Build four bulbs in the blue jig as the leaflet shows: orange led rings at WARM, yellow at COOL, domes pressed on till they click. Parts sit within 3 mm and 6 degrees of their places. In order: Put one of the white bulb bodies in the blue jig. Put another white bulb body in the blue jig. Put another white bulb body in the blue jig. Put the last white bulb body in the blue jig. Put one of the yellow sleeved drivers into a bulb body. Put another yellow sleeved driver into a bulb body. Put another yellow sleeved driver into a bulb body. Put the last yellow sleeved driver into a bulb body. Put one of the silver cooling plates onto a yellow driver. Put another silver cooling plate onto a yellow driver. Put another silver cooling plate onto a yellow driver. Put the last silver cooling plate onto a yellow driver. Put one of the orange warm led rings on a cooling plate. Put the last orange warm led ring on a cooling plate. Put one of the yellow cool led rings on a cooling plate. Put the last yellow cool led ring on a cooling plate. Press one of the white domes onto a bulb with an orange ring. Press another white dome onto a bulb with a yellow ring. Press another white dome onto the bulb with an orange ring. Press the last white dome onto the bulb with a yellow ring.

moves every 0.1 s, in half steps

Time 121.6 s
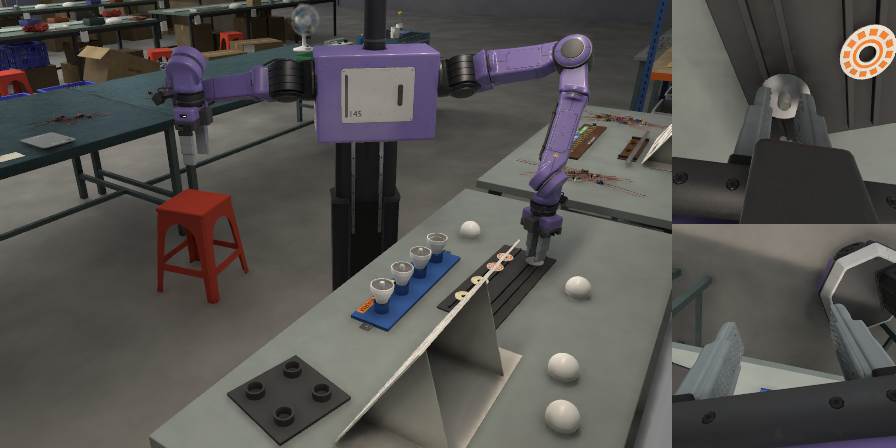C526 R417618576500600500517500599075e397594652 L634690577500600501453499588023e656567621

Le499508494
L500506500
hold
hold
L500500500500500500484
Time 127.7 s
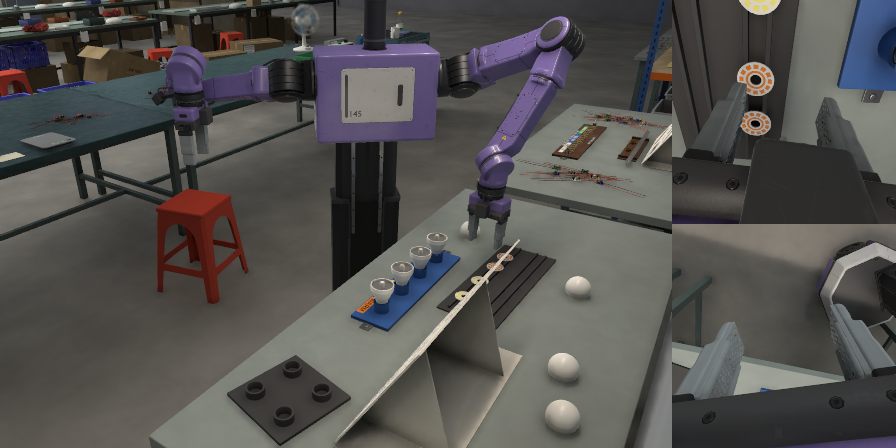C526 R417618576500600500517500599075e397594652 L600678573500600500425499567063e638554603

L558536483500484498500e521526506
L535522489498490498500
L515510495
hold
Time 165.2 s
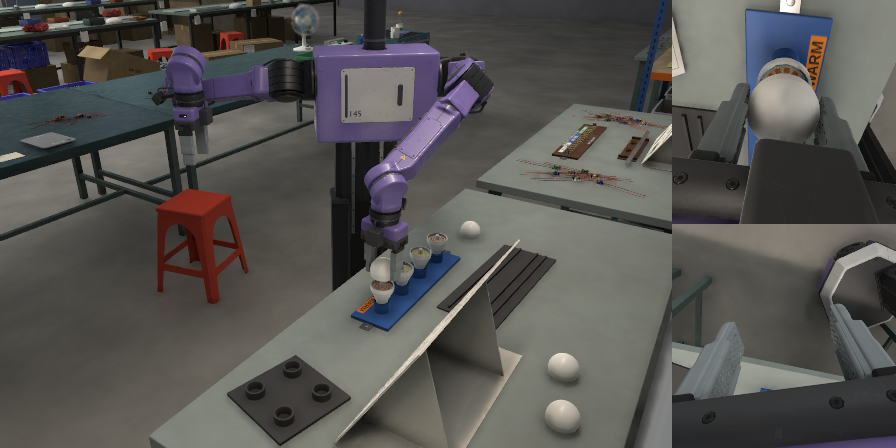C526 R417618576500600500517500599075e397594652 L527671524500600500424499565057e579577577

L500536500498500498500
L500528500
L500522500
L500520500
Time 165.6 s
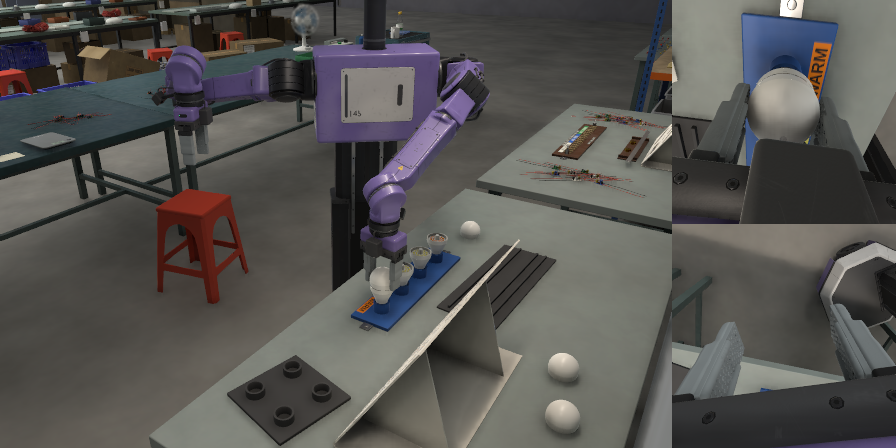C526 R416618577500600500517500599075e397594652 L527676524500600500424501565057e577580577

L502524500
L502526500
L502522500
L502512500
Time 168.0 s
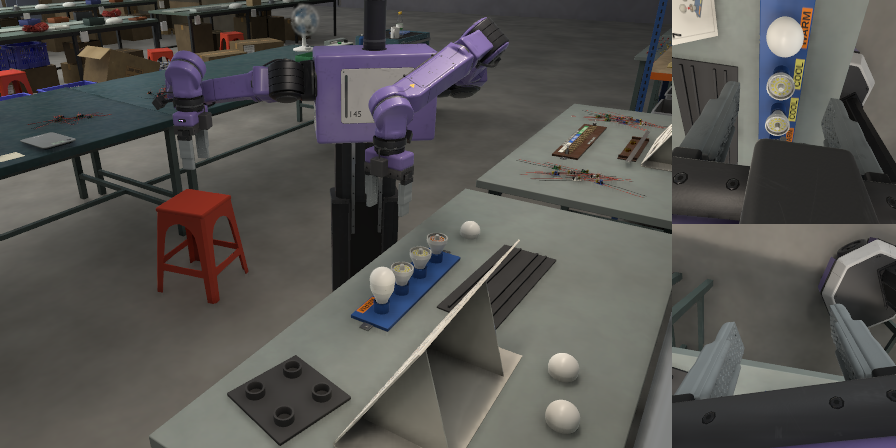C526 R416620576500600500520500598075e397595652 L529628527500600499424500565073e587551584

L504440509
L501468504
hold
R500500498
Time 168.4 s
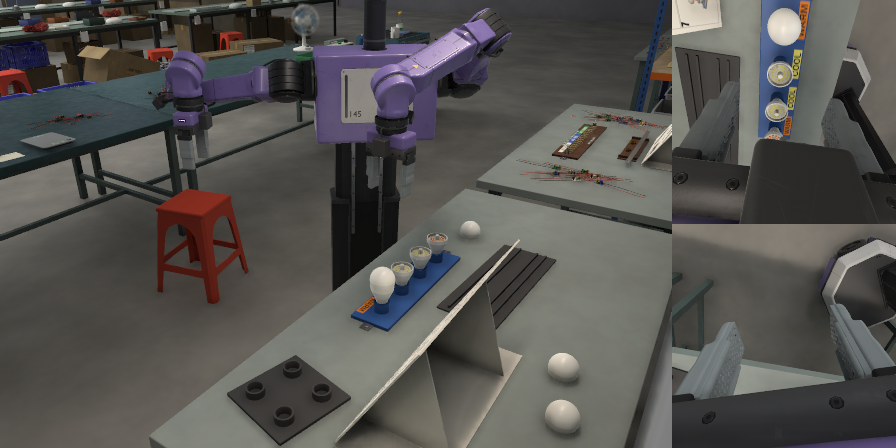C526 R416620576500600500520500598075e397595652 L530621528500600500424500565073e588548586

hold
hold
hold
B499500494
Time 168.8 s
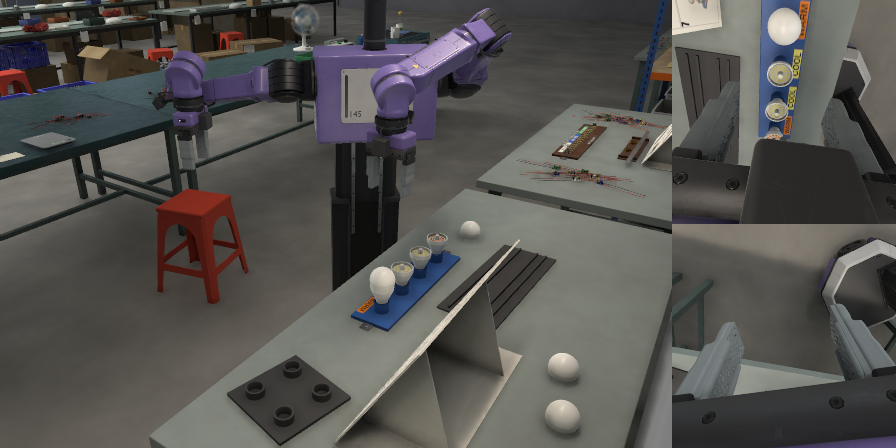C526 R416620576500600500520500598075e397595652 L530620528500600500424500565073e588548586

B498500484
B496500473
R497500504 L497498504 B495500462
R497500506 L495498503 B494500452
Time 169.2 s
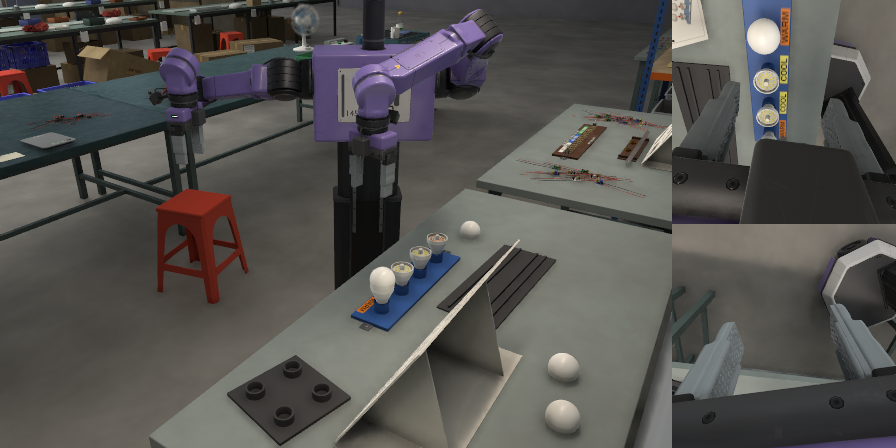C526 R409620588500600500529500596075e397595663 L518621530500600500430499571073e583548583

R497500506 B493500443
L498500502 B491500436
B490501429
B490501424
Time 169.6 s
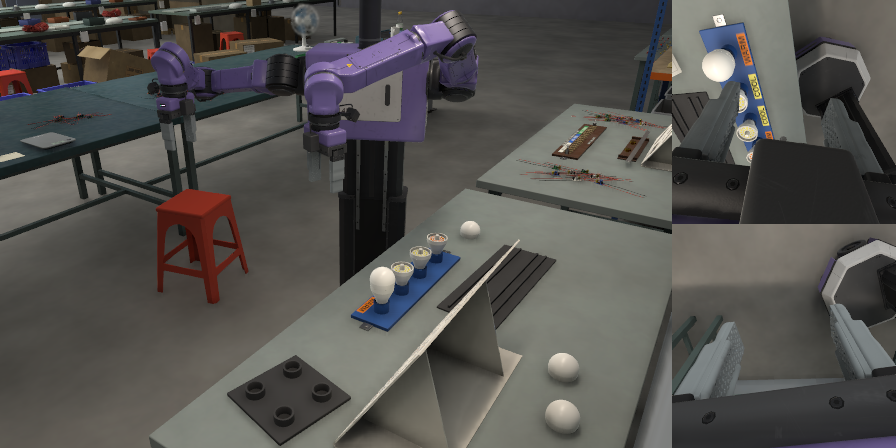C526 R397620617500600500547500588075e399595691 L492621539500600501445499584073e567548578

B489501421
R500498502 B489501420
B489501419
B490501421
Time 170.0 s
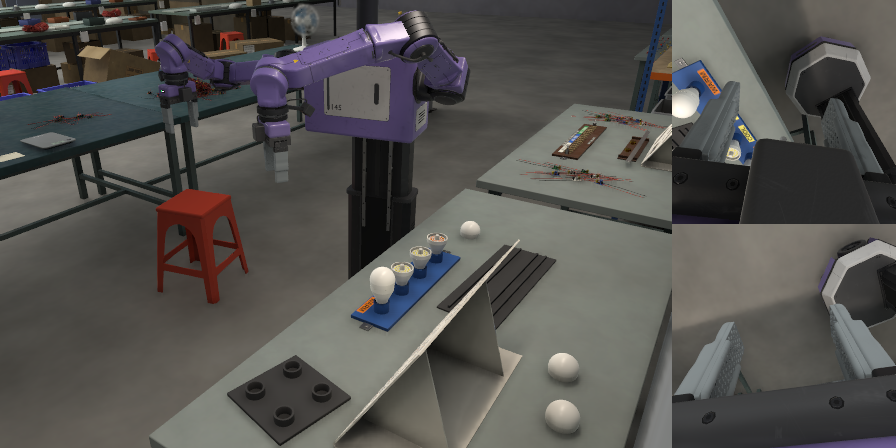C526 R390620650500600500565500576075e410595726 L467621554500600500464500593073e546548576

R502500500 B490501425
B491501430
R502500498 B491501436
B492501443
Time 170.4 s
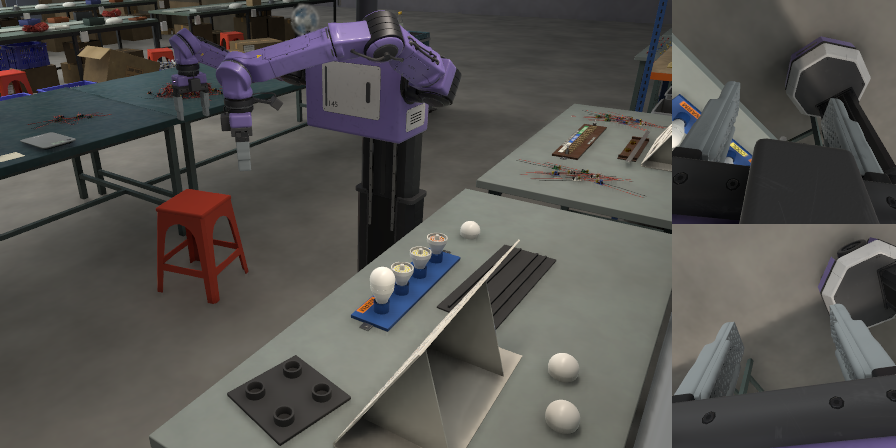C526 R391620687500600500580500559075e426595753 L444621575500600500486500599073e528548578

B494501452
B496500462
R499500494 L501500496 B497500473
R499500494 B498500484
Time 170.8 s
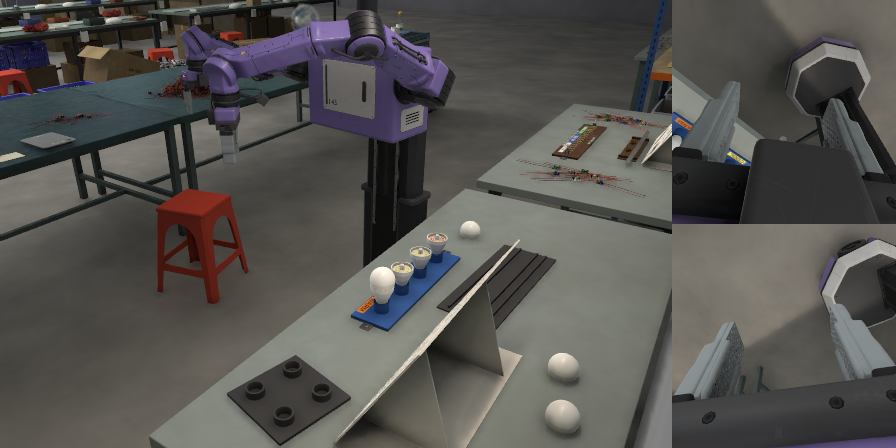C526 R394620701500600500586500551075e438595767 L436620586500600500496500600073e518548581

L503500494 B500500495
B506500503
B514500509
R497500493 B523501514
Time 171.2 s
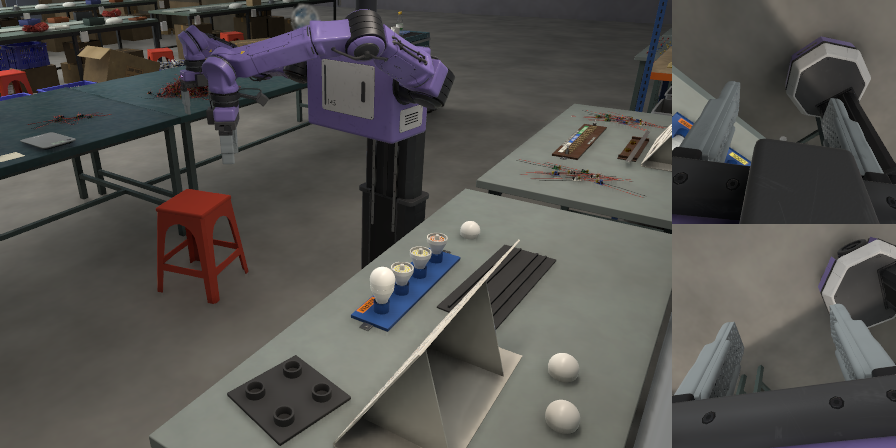C526 R392620698500600499585501552075e435595764 L435620582500600500495500600073e517547579

B531501518
B539501521
B545501525
B551501531
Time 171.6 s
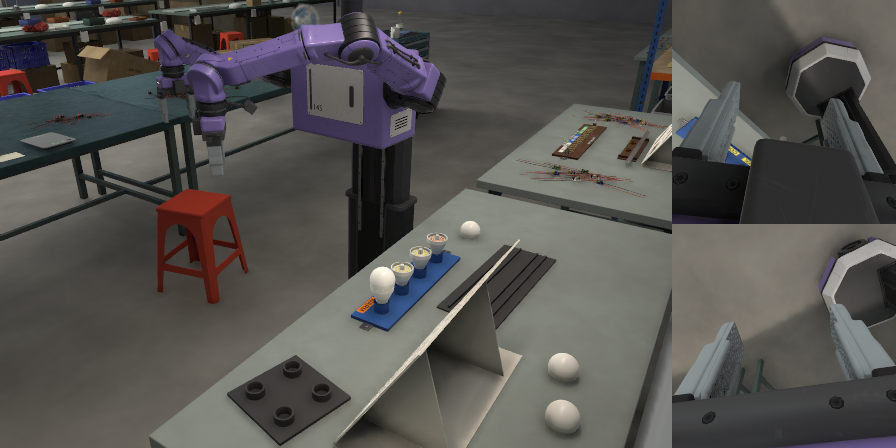C526 R379620673500600500581500559075e419595745 L431620562500600500487500599073e514548567

B557502535
R501500496 L501502496 B563502539
B567503542
B569503544
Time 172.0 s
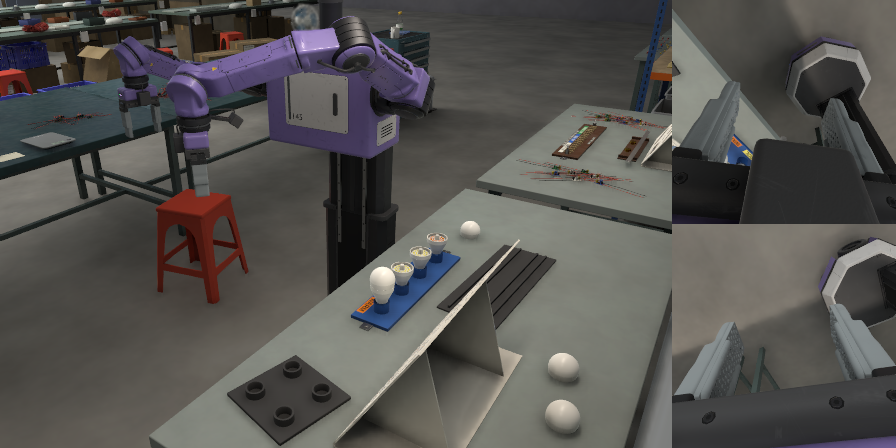C526 R363620634500600500573500568075e395595712 L428621529500600500475500597073e509548545

R501500496 B571503545
B572503545
L504498501 B572503546
B571503545
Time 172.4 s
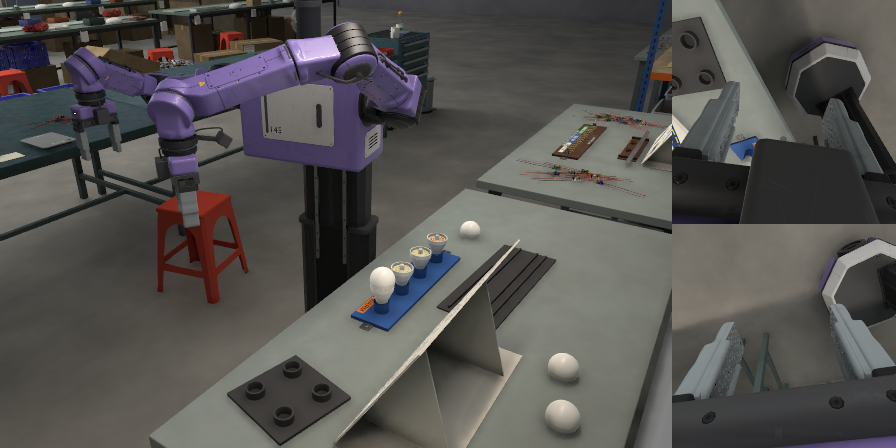C526 R351621588500600500564500577075e372595669 L429621493500600500462500593073e508548520

B569503543
B566503542
B562503539
B557502536
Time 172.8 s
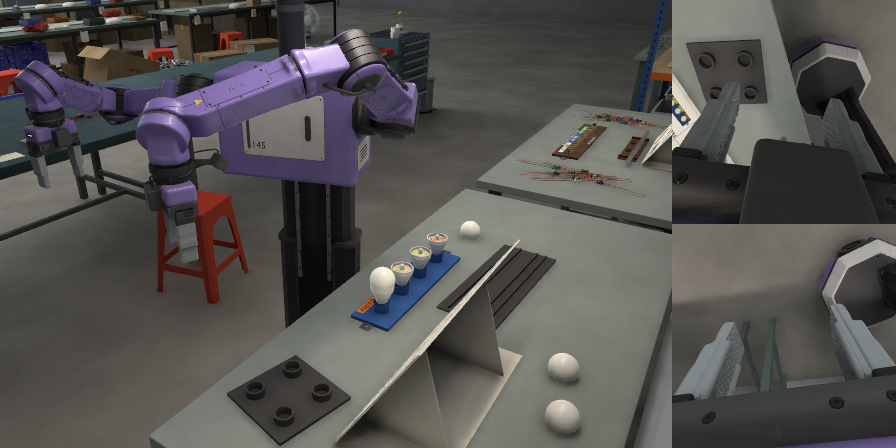C526 R345621544500600500553500585075e356595627 L435621460500600501451499587073e510547496

B552502531
B545501528
L499498504 B538501523
B530501518
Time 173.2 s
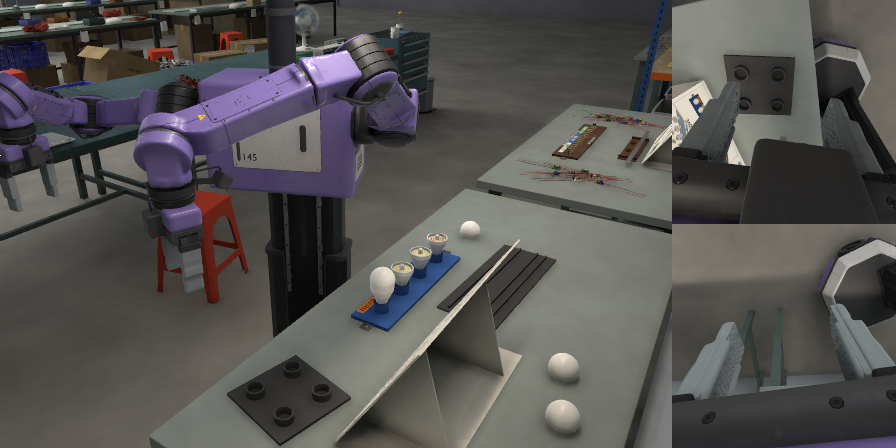C526 R345621515500600500546500589075e348595597 L441621439500600501444499583073e513547480

R500498508 B522501513
B514500508
hold
B501500505
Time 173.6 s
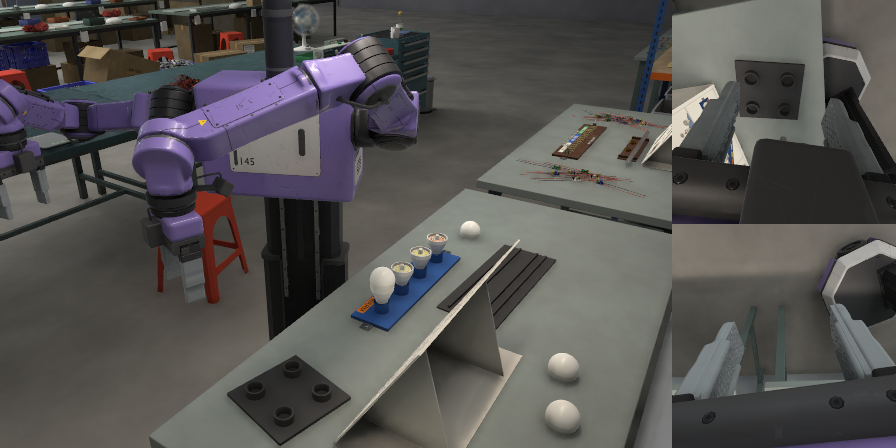C526 R344621509500600500545500589075e346595587 L442621433500600501443499582073e513548474

R501498504 B500500510
B500500518
B501500524
R503500494 B501500530
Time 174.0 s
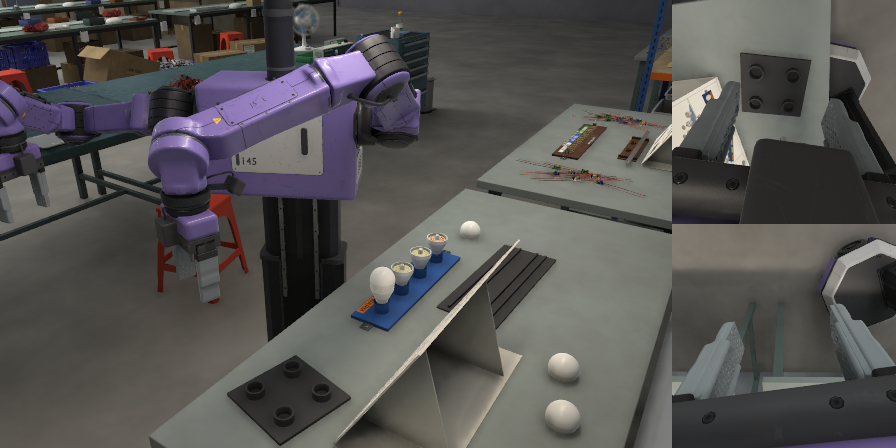C526 R347620504500600500541500591075e345595582 L447620433500600500440500580073e517548476

B502500535
B502500540
L502498502 B502500545
B502500550
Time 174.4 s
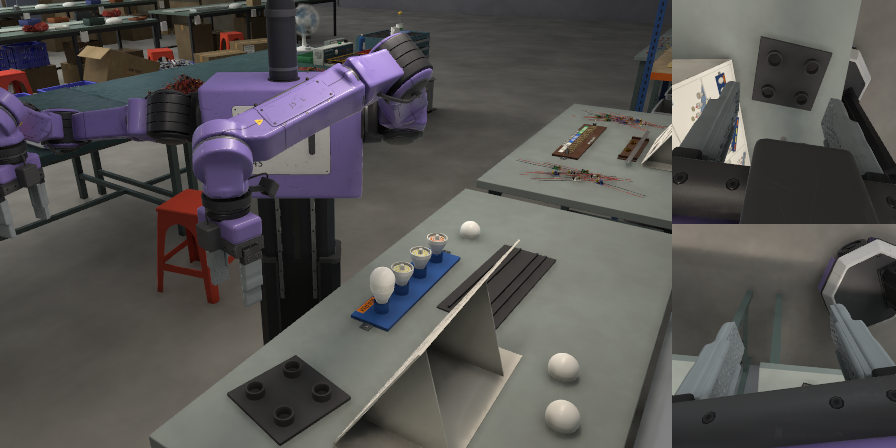C526 R356620486500600500529500596075e343595566 L465620429500600500429500571073e527547480

R502498498 B502501556
L504500499 B502501561
B503501565
R502500500 B503501569
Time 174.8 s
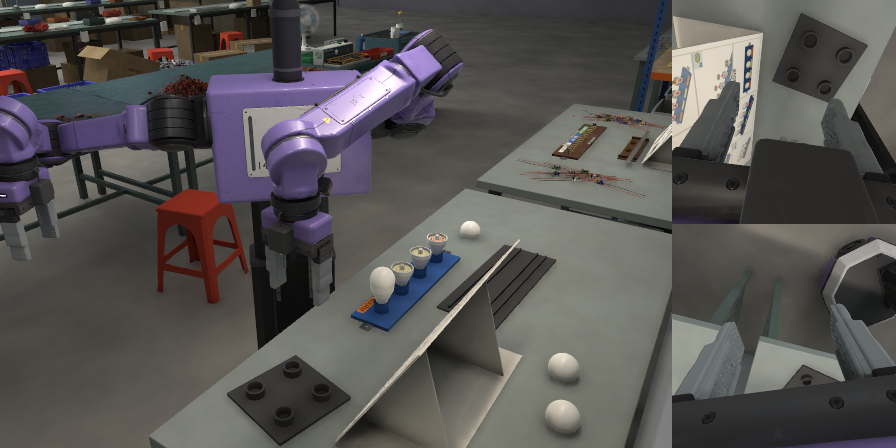C526 R372620464500600500511500599075e345595541 L490620428500600500418500557073e541547490

B503501572
R502500500500498500500 B503501576
B503501579
B503501581
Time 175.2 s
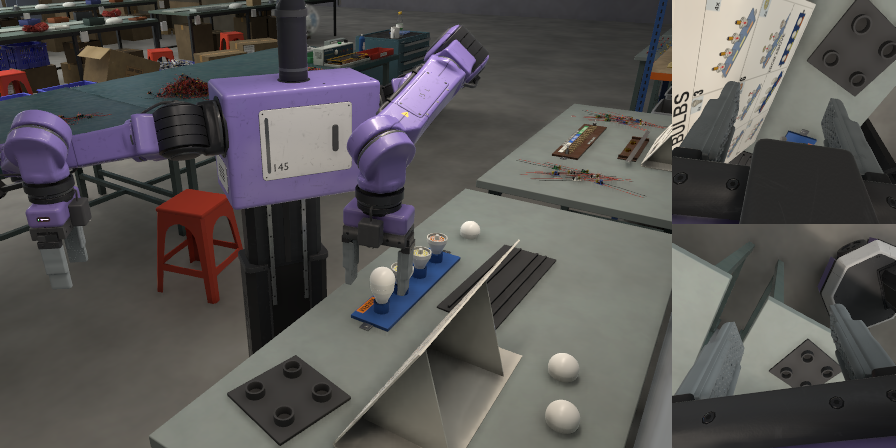C526 R397620442500600500487500599075e353595511 L520620434500600500407500537073e555547505

B503501583
B504501585
B504501586
L502500500 B503501587
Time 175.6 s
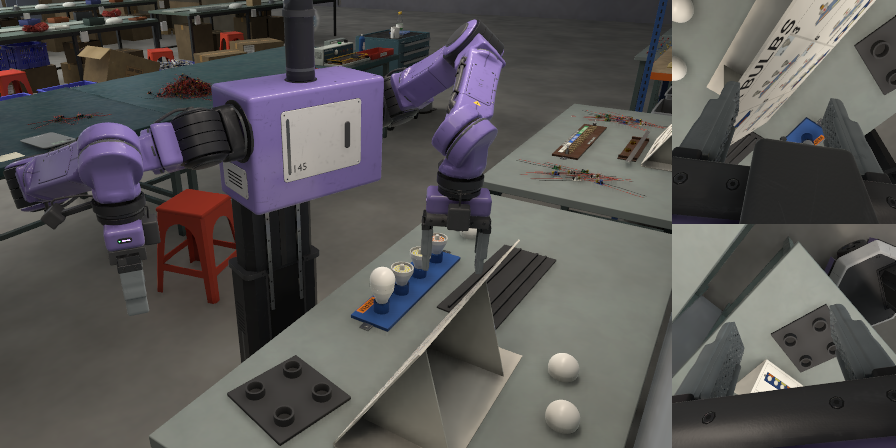C526 R426620426500600500465500594075e370595481 L548620445500600500401500515073e567547525

B503501587
R500498500 B503501587
B503501586
B503501585
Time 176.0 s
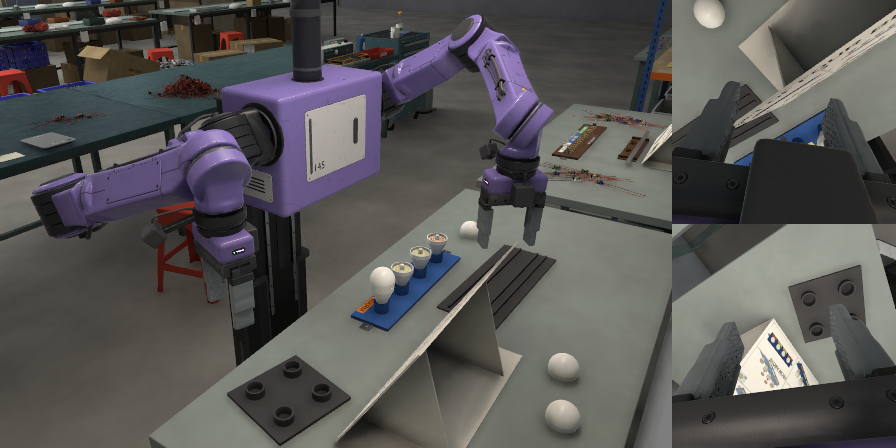C526 R467620416500600500440500580075e394595455 L578620469500600500401500486073e574547548

R500500502 B503501584
B503501581
B503501579
B503501576
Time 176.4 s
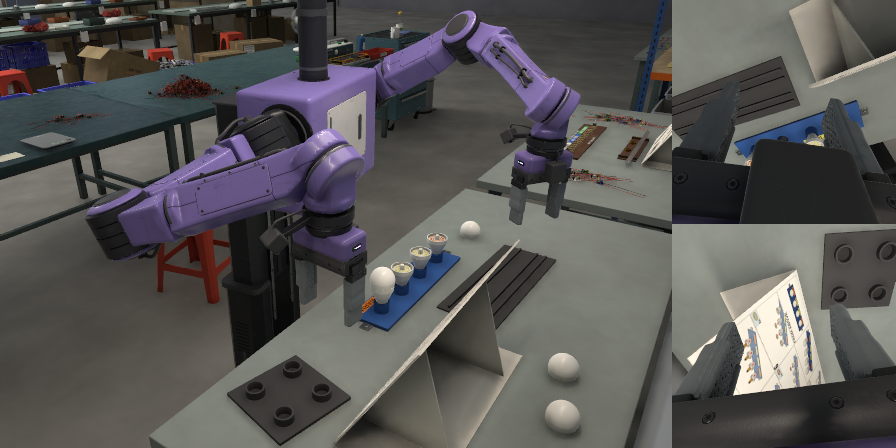C526 R498620416500600500425500566075e422595437 L596620491499600500406499466073e575547571

B503501573
B502501568
L498500500 B502501564
B502501560
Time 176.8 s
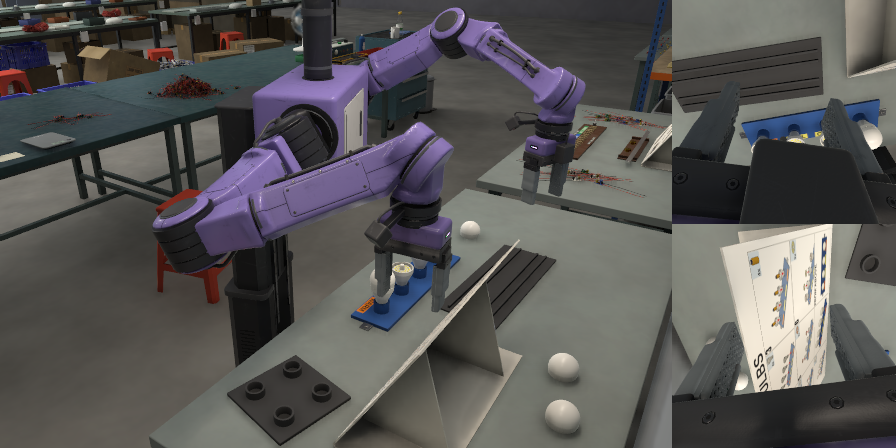C526 R531620424500600500412500547075e449595427 L609621519500600500416499445073e571547589

B502501556
R498500500 B501501550
B501501545
B501501540
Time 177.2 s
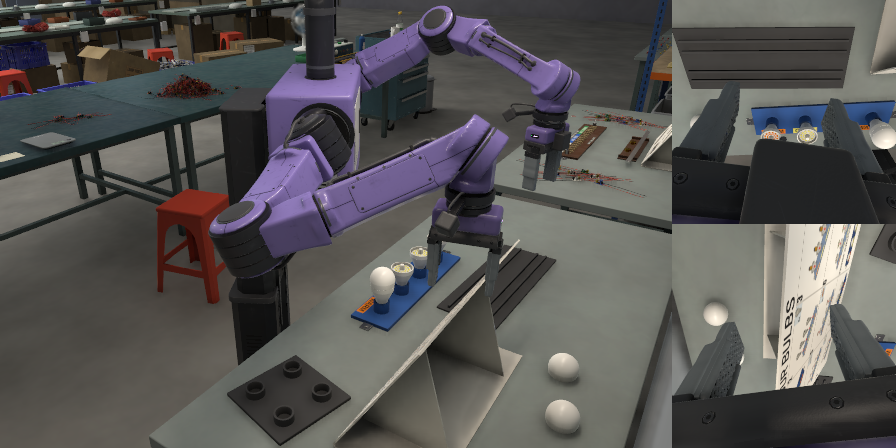C526 R550620432500600500406500534075e470595424 L613621538500600500425499434073e566547603

B501501534
B501501527
L500500498 B501501521
R498500498 B500501515
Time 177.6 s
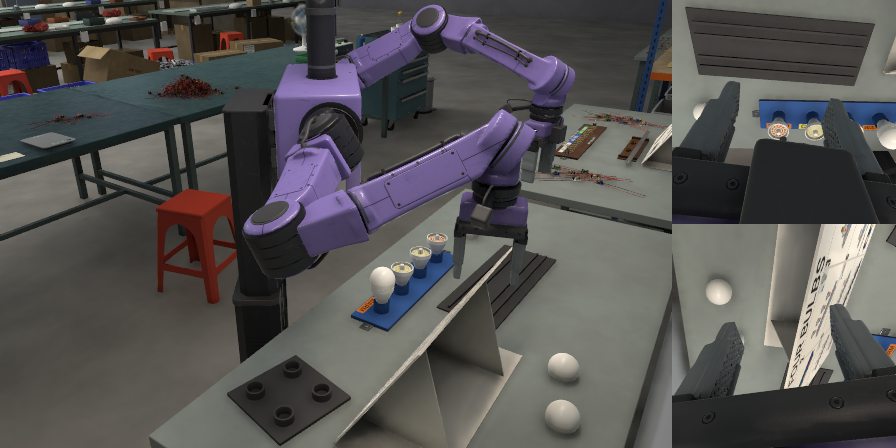C526 R560620438500600500404500526075e482595424 L615621548500600500430499428073e562547610

R496500497500502500500 L499500496 B500501509
hold
hold
hold
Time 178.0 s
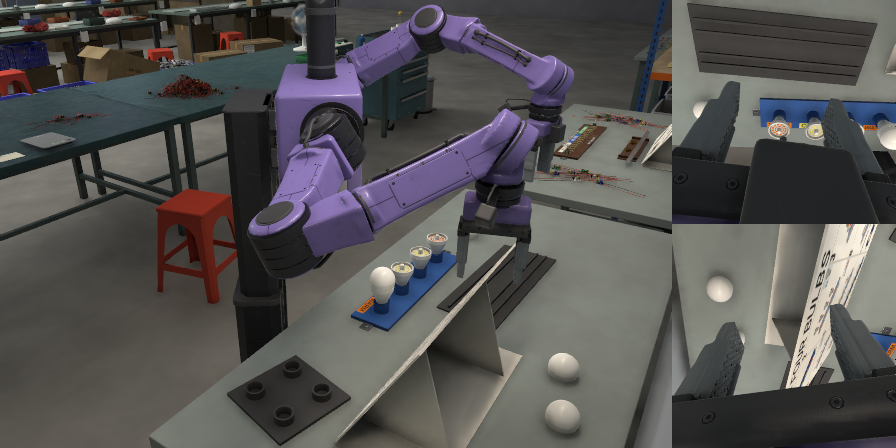C526 R561620438500600500404500526075e484595424 L615621549500600500431500428073e561548610

hold
L497510514500500500503
L492522531
L487540557
